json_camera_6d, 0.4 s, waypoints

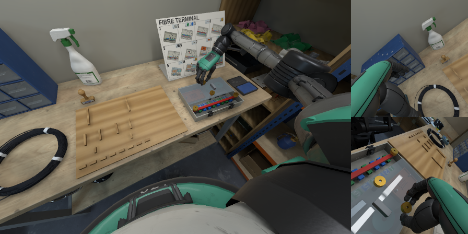R 152 -192 623, -3 57 82, -82 46 -35, 25, tips 16 26 124, 24 67 125, 6 67 125, -10 40 66, -21 39 59. L -463 -78 119, -1 57 82, 45 73 -50, 96, tips 15 12 123, 21 -106 124, 4 -106 125, -13 -107 122, -28 -104 102. Base. Head -18 52. Camera 1362, 2 -57 -82
{"right": {"position": [0.152, -0.192, 0.623], "rotation": [0.577, 0.683, -0.447, -0.816, 0.459, -0.351], "gripper": 0.025, "thumb": [0.016, 0.026, 0.124], "index": [0.024, 0.067, 0.125], "middle": [0.006, 0.067, 0.125], "ring": [-0.010, 0.040, 0.066], "little": [-0.021, 0.039, 0.059]}, "left": {"position": [-0.463, -0.078, 0.119], "rotation": [0.891, -0.367, 0.268, 0.454, 0.735, -0.503], "gripper": 0.096, "thumb": [0.015, 0.012, 0.123], "index": [0.021, -0.106, 0.124], "middle": [0.004, -0.106, 0.125], "ring": [-0.013, -0.107, 0.122], "little": [-0.028, -0.104, 0.102]}, "base": [0.000, 0.000, 0.000], "head": [-0.307, 0.907]}

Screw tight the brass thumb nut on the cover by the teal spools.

{"right": {"position": [0.153, -0.190, 0.623], "rotation": [0.310, 0.783, -0.539, -0.950, 0.241, -0.197], "gripper": 0.019, "thumb": [0.015, 0.030, 0.124], "index": [0.024, 0.064, 0.125], "middle": [0.006, 0.064, 0.125], "ring": [-0.010, 0.040, 0.066], "little": [-0.021, 0.039, 0.059]}, "left": {"position": [-0.462, -0.078, 0.119], "rotation": [0.894, -0.363, 0.263, 0.448, 0.741, -0.500], "gripper": 0.096, "thumb": [0.015, 0.012, 0.123], "index": [0.021, -0.106, 0.124], "middle": [0.004, -0.106, 0.125], "ring": [-0.013, -0.107, 0.122], "little": [-0.028, -0.104, 0.102]}, "base": [0.000, 0.000, 0.000], "head": [-0.307, 0.906]}
